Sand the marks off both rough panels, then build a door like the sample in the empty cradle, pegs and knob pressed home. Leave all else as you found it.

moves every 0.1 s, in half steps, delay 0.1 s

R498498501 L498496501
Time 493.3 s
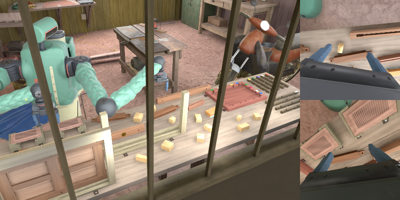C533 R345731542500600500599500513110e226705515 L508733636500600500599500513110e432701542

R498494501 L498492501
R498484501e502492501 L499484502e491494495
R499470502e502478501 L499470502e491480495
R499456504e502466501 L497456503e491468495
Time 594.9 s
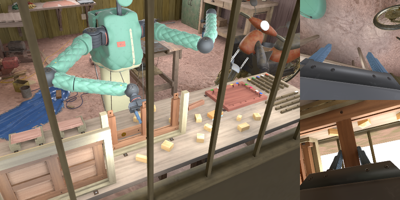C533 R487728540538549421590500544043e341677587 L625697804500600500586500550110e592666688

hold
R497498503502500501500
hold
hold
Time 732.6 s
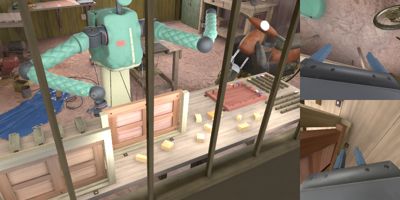C533 R431738535523594477416532545028e306675605 L624696804500600500586500550110e592665687

R439496432526522489500e510504493
R441500431528522491500
R449502431528520491500
R456506429528522490500
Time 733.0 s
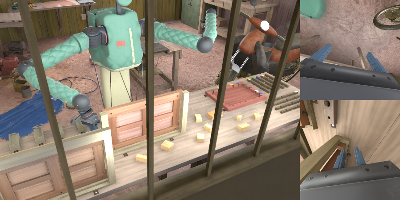C533 R418738520528596493428526564028e305674605 L624696804500600500586500550110e592666687

R465510429528522491500
R473512429526522491500
R481516430526522491500
R489520432528522491500e584522456
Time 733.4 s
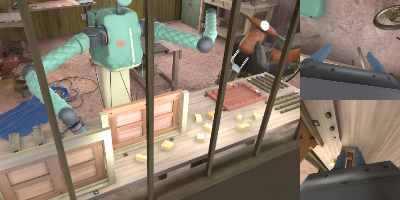C533 R411741503535593508441516579028e313678601 L624696804500600500586500550110e592666687

R498522437526520491500
R502520442523520492500
R506516458516516494500
R507510475509510497500
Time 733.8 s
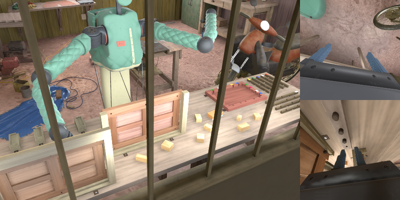C533 R410747489544588520454502589028e328682593 L624696804500600500586500550110e592666688

R503502490504504499500
hold
hold
hold
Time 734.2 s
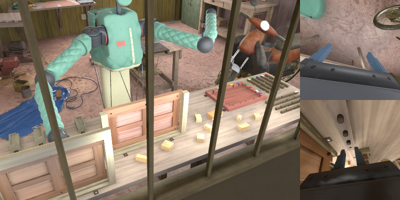C533 R411748487545587522457500590028e334684591 L624696804500600500586500550110e592665688

hold
hold
R503496503
R505496506
hold
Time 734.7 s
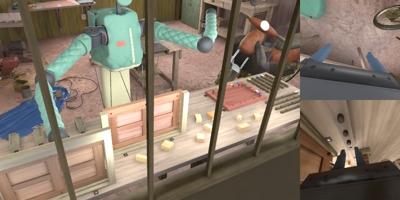C533 R411748487545587522457500590028e334684591 L624696804500600500586500550110e592665688

R501494504
hold
hold
R501504502
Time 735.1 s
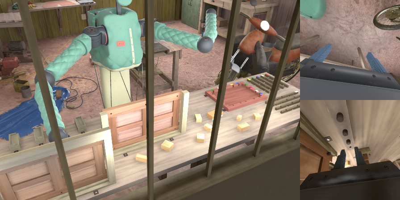C533 R411748487545587521457500590028e334684591 L624696804500600500586500550110e592665688

R501514502
R499522502
R499526502
R499522504
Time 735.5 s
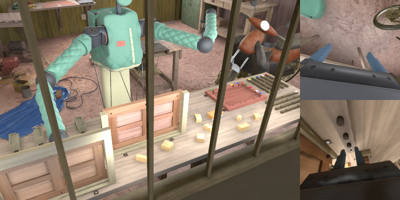C533 R411752487545587522457500590028e335686591 L624696804500600500586500550110e592665688

R501512504
R501502504
hold
R501496502500500500472
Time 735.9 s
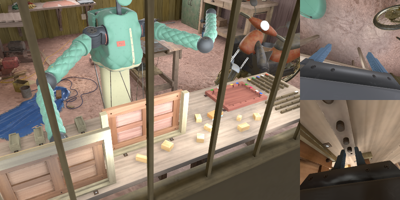C533 R411755487545587522457500590028e336687591 L624696804500600500586500550110e592665688

hold
hold
hold
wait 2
R501488504
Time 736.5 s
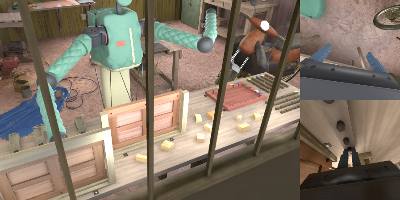C533 R411755487545587522457500590012e336687591 L624696804500600500586500550110e592665688

R501478504
R499464504e515486492
R499454504
R500446508498498499500
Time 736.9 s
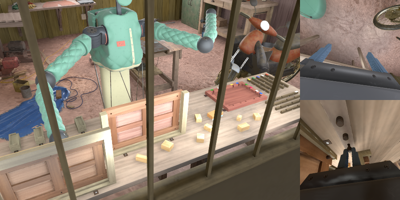C533 R411750487545587522457500590012e335685591 L624696804500600500586500550110e592665688

R503450520496496501500
R507458542488492505500
R510468564481486507500
R512480579477482508500
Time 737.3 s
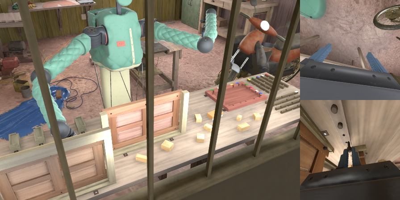C533 R412742493542589518453505588012e328681593 L624696804500600500586500550110e592665688

R517488584472480509500e446482526
R523492584472478510500
R527492577472478510500
R532496570472478510500
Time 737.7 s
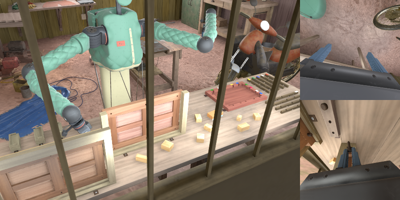C533 R416739510533594505439518577012e313677600 L624696804500600500586500551110e592665688

R532494562472478509500
R534494556472478510500
R537496551472478510500
R542498548470478510500
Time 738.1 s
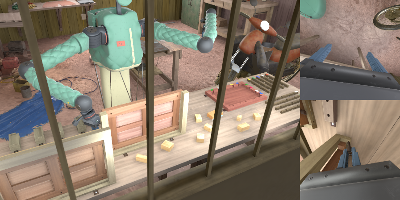C533 R423739523527596489426528561012e307675604 L624696804500600500586500550110e592666687

R543498544470478510500
R543498538472478510500
R546500534472478510500e523502484
R551502534470478510500
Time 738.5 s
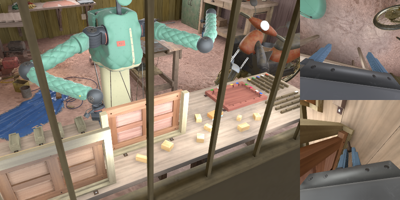C533 R432740532522593472415533541012e307676604 L624696804500600500586500550110e592666687

R549502531470478510500
R548504529472478510500
R549504525472478510500
R553506526472478510500
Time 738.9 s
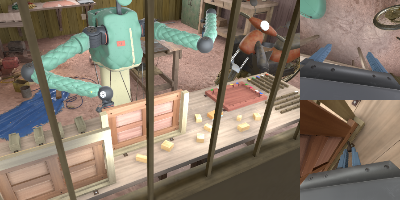C533 R443741537521587456407532519012e311677602 L624697804500600500586500550110e592666687

R553506526470480510500
R553508526471480508500
R551508525471478508500
R550508527472478510500
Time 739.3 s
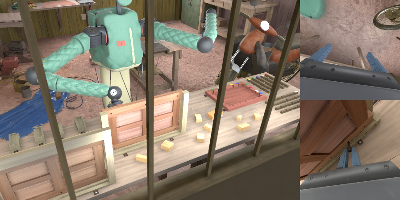C533 R455743543524577441404527497012e318680598 L625697804500600500586500550110e592666687

R552512528470478510500e548518479
R554512530470478510500e550520479
R549512531472478510500
R550516536470478510500
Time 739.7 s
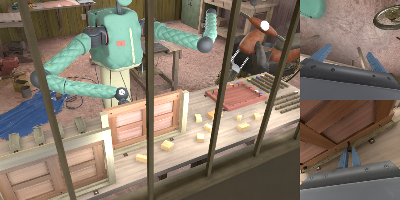C533 R466746549529565430404516476012e326684595 L625697804500600500586500550110e592665687

R548516535470478510500
R543520531474482509500
R534522520481486507500
R525528507488490505500
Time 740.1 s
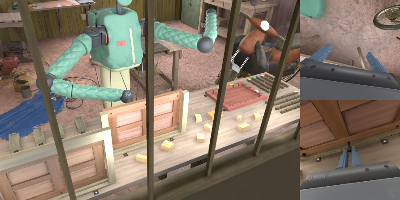C533 R477751555535553423408503460012e334690592 L625697804500600500586500550110e592665687

R517528492494496500500
R508522488498498499500
R503514490
R499504496
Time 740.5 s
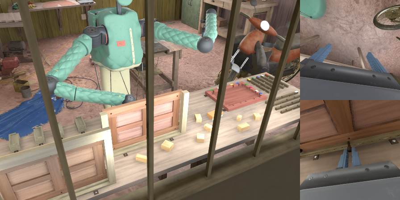C533 R480756554537550422410500457012e338694592 L625697804500600500586500550110e592665687

hold
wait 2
R498498499
R496498499
hold
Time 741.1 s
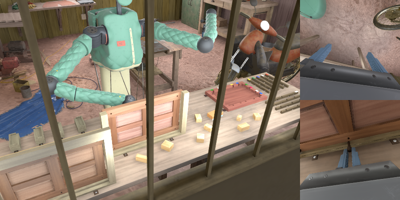C533 R480757553537550422410500457012e338694592 L625697804500600500586500550110e592665688

hold
hold
R501498496
R506496487
R512496474
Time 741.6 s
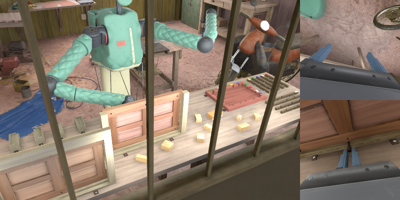C533 R480757553537550422410500457012e338694592 L625697804500600500586500550110e592665687

R513496469
R509498478
R502496492
R501496496500500500500
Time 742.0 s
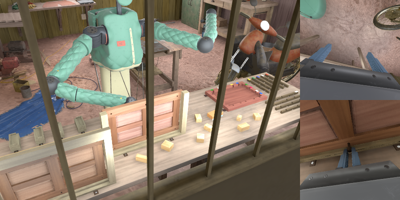C533 R482757548537550422410500457012e340694591 L625697804500600500586500550110e592665687

hold
hold
R503496490e514496494
R504496487500500500514
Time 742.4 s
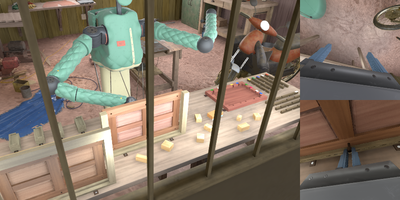C533 R482757548537551422410500457012e341694591 L625697804500600500586500550110e592666687

R504496487
hold
R501500498
R496498507
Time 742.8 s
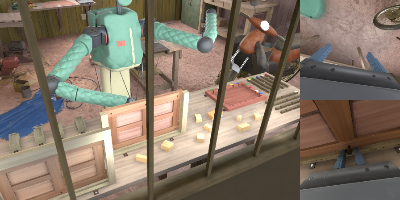C533 R484757546537551422410500457026e342693590 L625697804500600500586500550110e592666687

R484496525
R474498540
R478498531
hold
